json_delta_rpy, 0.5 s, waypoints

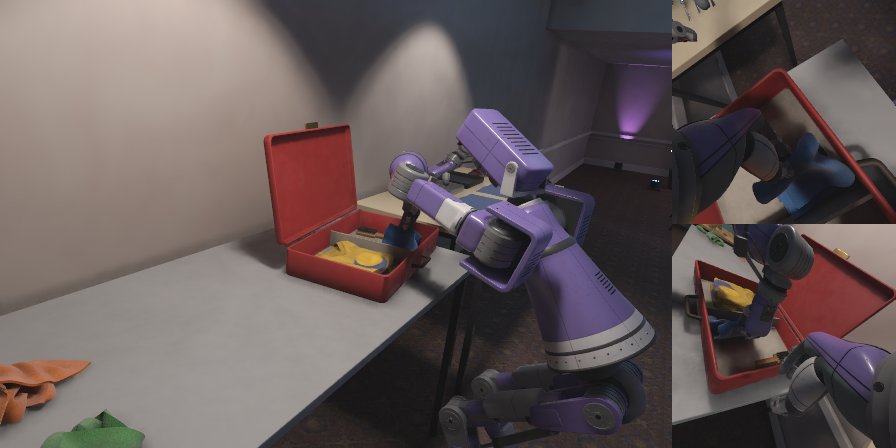R 558 -285 184, 4 8 -100, 53 84 9, 37, tips 15 21 124, 21 72 125, 4 73 126, -12 72 122. L 522 -76 94, -15 57 -81, -21 78 59, 3, tips 14 -32 125, 22 -50 126, 5 -49 125, -12 -48 122. Base. Camera -317 1262 604, 62 -72 -31, -73 -67 9

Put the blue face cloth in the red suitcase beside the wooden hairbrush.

{"right": {"position": {"x": 0.1, "y": 0.0, "z": -0.1}, "thumb": {"thumb_x": -0.1, "thumb_y": -0.1, "thumb_z": -0.1}, "middle": {"middle_x": 0.0, "middle_y": -0.1, "middle_z": 0.0}, "ring": {"ring_x": 0.0, "ring_y": -0.6, "ring_z": 0.0}}, "left": {"position": {"x": 9.7, "y": -24.6, "z": -23.2}, "rotation": {"roll": -2.5, "pitch": -0.8, "yaw": 0.1}, "grip": 0.00, "thumb": {"thumb_x": 8.0, "thumb_y": -50.4, "thumb_z": -29.2}, "index": {"index_x": -3.9, "index_y": 29.3, "index_z": -16.8}, "middle": {"middle_x": 0.6, "middle_y": 13.5, "middle_z": -8.5}, "ring": {"ring_x": -0.4, "ring_y": 0.8, "ring_z": -0.2}}}
